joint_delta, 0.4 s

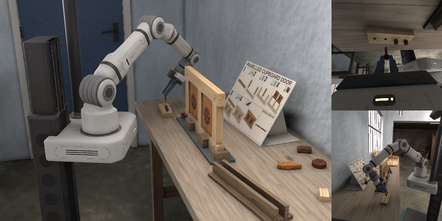R joints -62 55 71 21 88 27, 250 524 104, -57 -30 -77, 46 -89 0, 13. Torso joints 499. Base. Camera 544 -1542 739, -13 93 -33, 99 13 -2

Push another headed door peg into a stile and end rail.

R513412502514577505487 B500500500
